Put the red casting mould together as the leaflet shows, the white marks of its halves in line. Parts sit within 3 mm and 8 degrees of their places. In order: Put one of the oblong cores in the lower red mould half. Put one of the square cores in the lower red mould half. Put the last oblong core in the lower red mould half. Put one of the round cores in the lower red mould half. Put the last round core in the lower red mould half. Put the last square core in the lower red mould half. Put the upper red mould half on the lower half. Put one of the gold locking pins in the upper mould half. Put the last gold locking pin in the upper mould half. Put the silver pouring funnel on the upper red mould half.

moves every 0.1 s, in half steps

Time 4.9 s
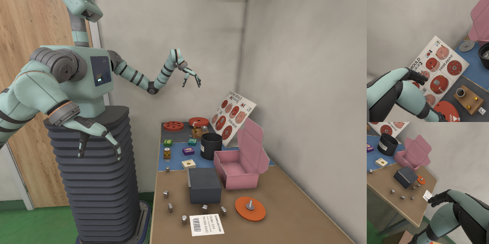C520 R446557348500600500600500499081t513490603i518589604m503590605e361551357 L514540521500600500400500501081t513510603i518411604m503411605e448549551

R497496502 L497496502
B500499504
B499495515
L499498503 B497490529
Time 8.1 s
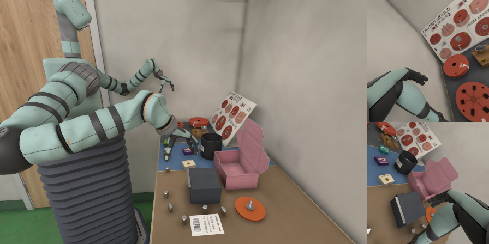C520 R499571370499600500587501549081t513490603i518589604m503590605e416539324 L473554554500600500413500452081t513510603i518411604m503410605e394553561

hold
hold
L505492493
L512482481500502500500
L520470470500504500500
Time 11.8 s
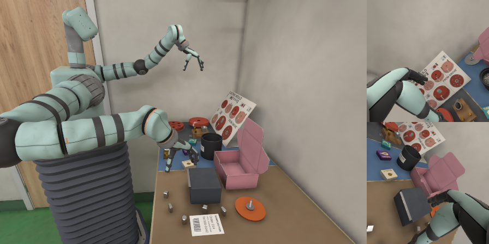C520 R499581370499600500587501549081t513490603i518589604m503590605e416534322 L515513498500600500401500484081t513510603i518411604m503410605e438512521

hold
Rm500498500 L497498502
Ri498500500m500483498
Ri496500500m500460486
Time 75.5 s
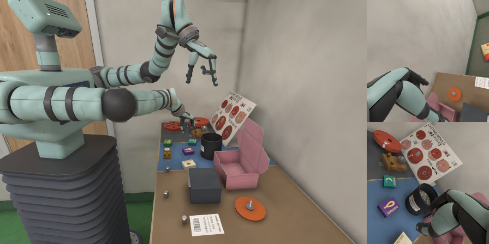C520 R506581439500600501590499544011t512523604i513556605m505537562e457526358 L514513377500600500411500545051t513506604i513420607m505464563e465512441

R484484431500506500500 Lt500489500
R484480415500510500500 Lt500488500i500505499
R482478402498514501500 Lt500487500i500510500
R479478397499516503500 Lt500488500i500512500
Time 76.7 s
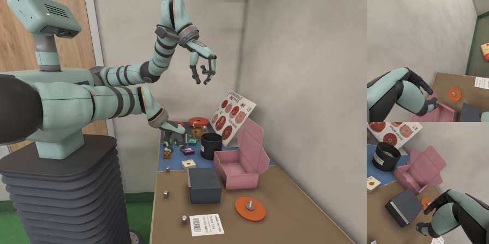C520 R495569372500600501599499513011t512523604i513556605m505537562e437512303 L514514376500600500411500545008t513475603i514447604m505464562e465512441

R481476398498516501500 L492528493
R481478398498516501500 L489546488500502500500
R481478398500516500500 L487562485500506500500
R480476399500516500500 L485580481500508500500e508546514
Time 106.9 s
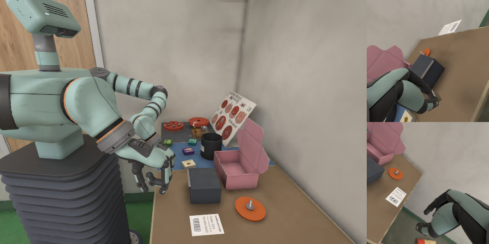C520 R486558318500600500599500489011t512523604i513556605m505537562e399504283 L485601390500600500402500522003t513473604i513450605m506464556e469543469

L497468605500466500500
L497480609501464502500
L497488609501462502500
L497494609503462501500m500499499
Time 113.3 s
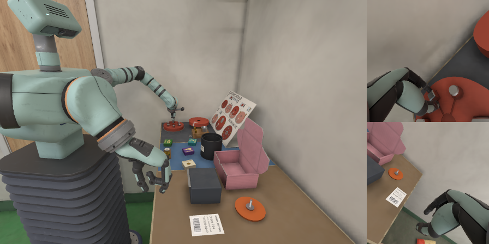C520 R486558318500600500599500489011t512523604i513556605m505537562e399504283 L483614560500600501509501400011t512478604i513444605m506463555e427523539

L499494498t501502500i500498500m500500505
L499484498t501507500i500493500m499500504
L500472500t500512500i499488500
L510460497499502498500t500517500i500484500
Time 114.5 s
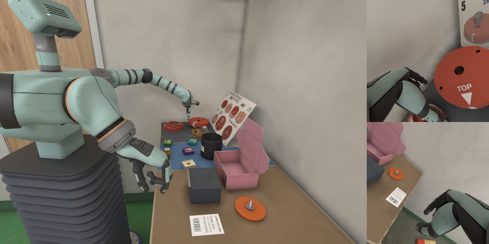C520 R486558318500600500599500489011t512523604i513556605m505537562e399504283 L514600549500600500491500400053t513506605i512416605m505463563e443527530

L566490474499512498500
L553492479502510499500
L542494485502508499500
L531494489
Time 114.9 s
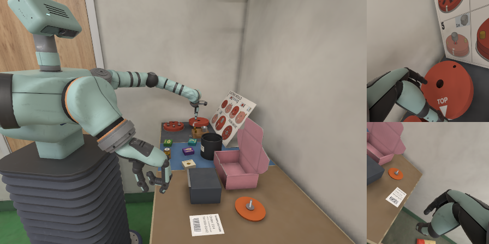C520 R486558318500600500599500489011t512523604i513556605m505537562e399504283 L526599545499600499484499401053t513506605i512416605m505463563e451531521

L518494492
L507496496
hold
hold
L497496499
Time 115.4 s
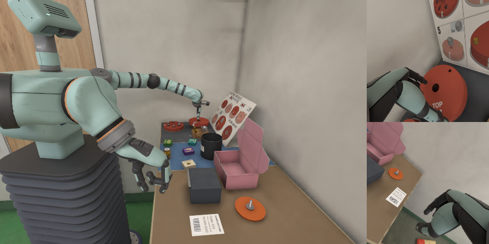C520 R486558318500600500599500489011t512523604i513556605m505537562e398504282 L530599543500600500483499401053t513506605i512416605m505463563e454532519

hold
L499502498
L498510497
L496522498
L497532499e509516483
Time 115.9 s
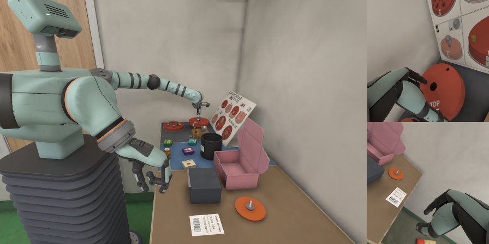C520 R486558318500600500599500489011t512523604i513556605m505537562e399504283 L530602543500600500483500401053t513506605i512416605m505463563e454534518

L497536499501500497500
L497534499
L496526500t500496500i500506500
L497514499500500500500
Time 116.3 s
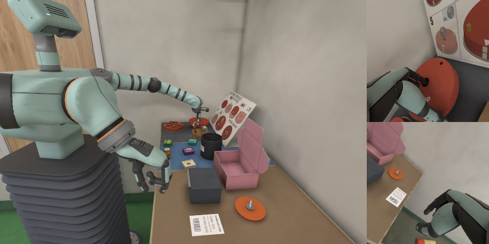C520 R486558318500600500599500489011t512523604i513556605m505537562e399504283 L530610543501600500483500401052t513505605i512417605m505463563e455538515

L497506499i500505500
L497502499t500497499i500505500
Lt500497499i500506500
Lt500496500
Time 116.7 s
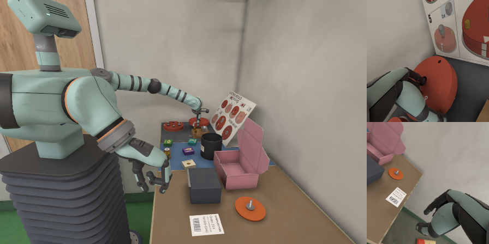C520 R486558318500600500599500489011t512523604i513556605m505537562e399504283 L530611543500600500483500401043t513499604i512424605m505463563e456539514

Lt500495500i500500501
Lt500494500i500499500
Lt500499500i500503500
Lt500491501i501515500m500500498
L496498500t501481499i502525498m500500497
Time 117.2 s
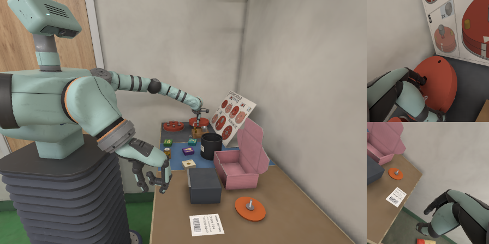C520 R486558318500600500599500489011t512523604i513556605m505537562e399504283 L530611543500600500483500401040t513497604i512424605m505463562e456539514

Lt502472497i503531496
Lm500500497
L497490499t501472496m500500497
L499478498t501472496i502528495
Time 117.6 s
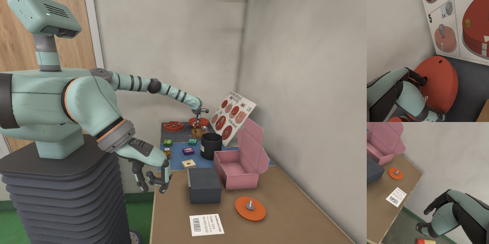C520 R486558318500600500599500489011t512523604i513556605m505537562e399504283 L530611543500600500483500401038t513495605i513427606m505463558e455539515

L491466500500504500500m500500497
L476454502500510500500t502472496
L458452499502518499500
L440462499502528499500t503472496m500500498
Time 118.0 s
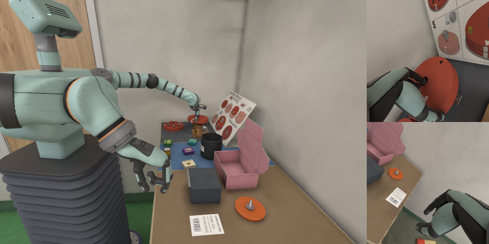C520 R486558318500600500599500489011t512523604i513556605m505537562e398504282 L526604543501600500475500403037t512495605i513427606m505463556e449531524

L428476499500532500500
L424486499500534500500
L424490499501534502500m500499498
L423492498501534502500
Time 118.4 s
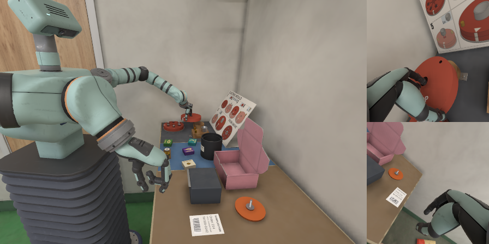C520 R485558318500600500599500489011t512523604i513556605m505537562e399504283 L510601543500600500452500413038t513495605i513427606m505463554e433522537

L423494498500534500500
L423494498500534500500
L423492498500534500500
L423494498500534500500
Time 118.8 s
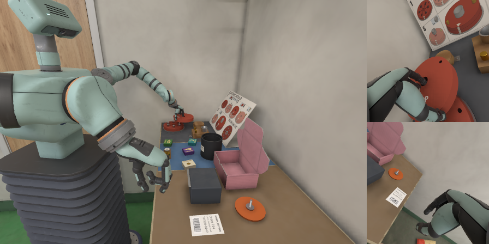C520 R486558318500600500599500489011t512523604i513556605m505537562e399504283 L495601543500600500433501426038t513495605i513427606m505462553e418514542

L427496497500534500500
L435496498500530500500
L444500499500524500500
L453508499500516500500
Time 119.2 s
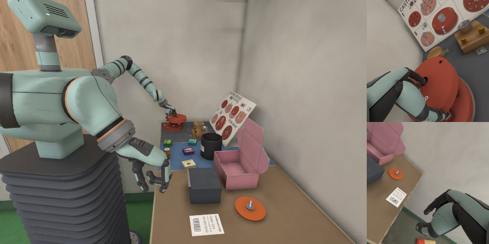C520 R486558318500600500599500489011t512523604i513556605m505537562e399504283 L479602542500600500416500446038t513495605i513427606m505462553e407506543

L467514498500510500500
L483514498500504500500
L493510499
L497502499
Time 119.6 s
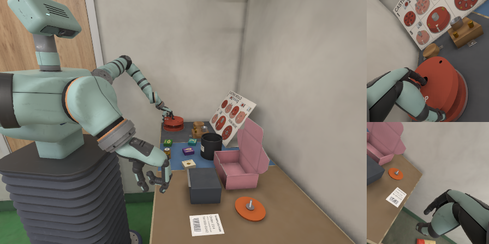C520 R486558318500600500599500489011t512523604i513556605m505537562e399504283 L475606542500600500414500449038t513495605i513427606m505462553e407507543

hold
hold
hold
hold
L497494499502500496500
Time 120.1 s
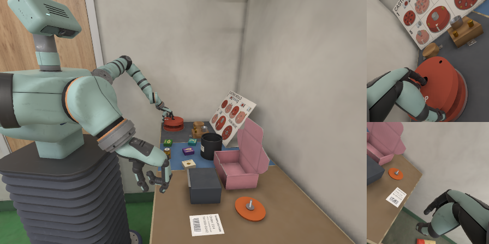C520 R486558318500600500599500489011t512523604i513556605m505537562e399504283 L474606542500600500414499449038t513495605i513427606m505462553e407507543

L500498500504498495500
L500502500504498495500
L499500498
L497500499
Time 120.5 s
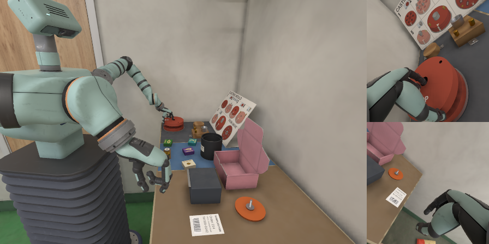C520 R486558318500600500599500489011t512523604i513556605m505537562e399504283 L475608542502600502414502448038t513495605i513427606m505462553e407508543

L497500499
L497500499
L499500498
L499502498
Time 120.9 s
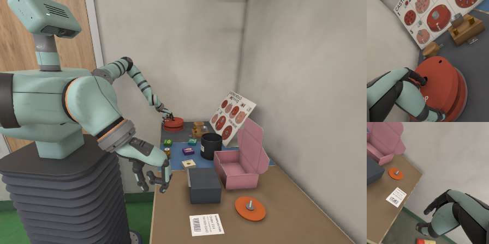C520 R486558318500600500599500489011t512523604i513556605m505537562e399504283 L475609543502600502414502448038t513495605i513427606m505462553e408509544

L497502499
L496502498
L496502498
L497502499
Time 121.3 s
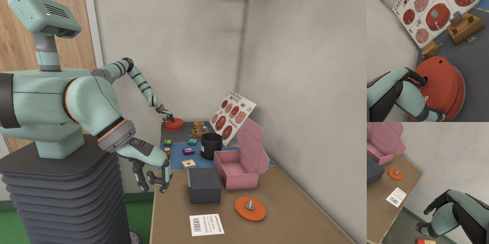C520 R486558318500600500599500489011t512523604i513556605m505537562e399504283 L475611542502600502414502448038t513495605i513427606m505462553e409510544

L497502499
L499500498
hold
hold
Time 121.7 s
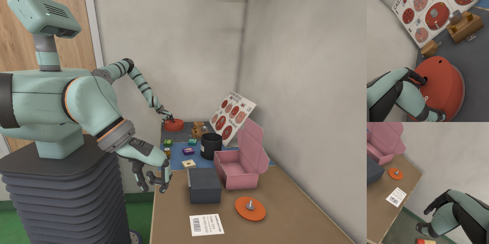C520 R486558318500600500599500489011t512523604i513556605m505537562e399504283 L475612543502600502414503448039t513496605i513427605m505462553e410511544

L499496498500500500500t501478498i501522497
Lt500492500i500507500
L497494499t500501500i500499500
Lt500501500
Lt500502500i500499500
Lt500502500i500498500
Lt500505500i500494500m500500501
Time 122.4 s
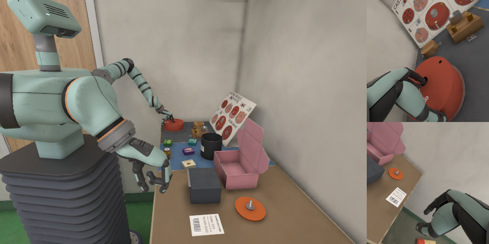C520 R486558318500600500599500489011t512523604i513556605m505537562e399504283 L475612543502600502414502448044t513499604i513424605m505462553e409511544

Li500494500m500501505
Lt500503500i500496500m500502506
L499496498m500501506
L499484498m500500505
